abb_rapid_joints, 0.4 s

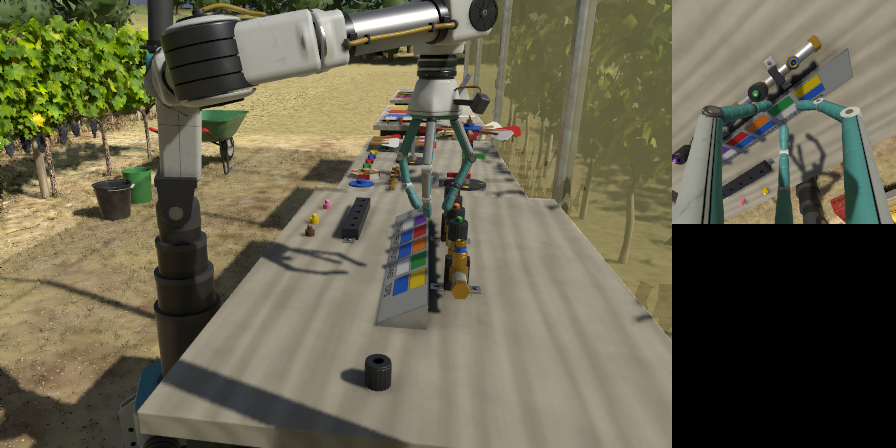R joints -30 97 44 97 -84 99 12, 440 -483 140, 0 -1 -100, -100 0 0, 41, tips 0 -27 199, 23 14 199, -23 13 199. Torso joints 296. Base. Camera 103 -1269 387, 21 93 -31, 98 -22 0
MoveAbsJ [-29.6,96.8,44.2,97.4,-84.0,98.8,12.4], vmax, fine, tool0;
g_MoveTo 40.8;
Set_thumb [0.0,-26.8,199.2];
Set_index [23.2,13.8,199.4];
Set_middle [-23.1,13.5,199.4];
Set_torso [296.0];
Set_base [0.0,0.0,0.0];

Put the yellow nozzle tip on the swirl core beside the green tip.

MoveAbsJ [-37.6,98.6,49.9,114.9,-81.4,94.0,13.8], vmax, fine, tool0;
g_MoveTo 41.0;
Set_index [23.9,14.0,199.4];
Set_middle [-23.7,13.5,199.3];
Set_torso [298.9];
Set_base [-0.2,0.1,0.0];
